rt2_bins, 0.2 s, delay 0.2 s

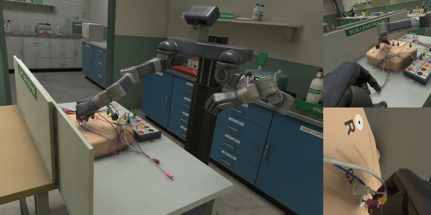R 687 -197 118, -22 -68 -70, 97 -25 -6, 2, tips 16 35 124, 16 58 125, 6 45 62, -10 43 56, -22 42 51. L 416 324 259, -18 -50 -85, -75 63 -21, 11, tips 15 -28 125, 15 -65 126, 7 -43 74, -10 -41 66, -21 -39 60. Base. Camera 1309 772 590, -74 -59 -33, -65 76 10

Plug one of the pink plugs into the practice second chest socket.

0 128 128 127 128 126 128 254 128 128 128 128 128 128 128 128 128 128 128 128 128 128 128 128 128 128 128 128 128 225 128 128 128 128 128 128 128 128 128 128 128 128 128 128 128 128 128 128
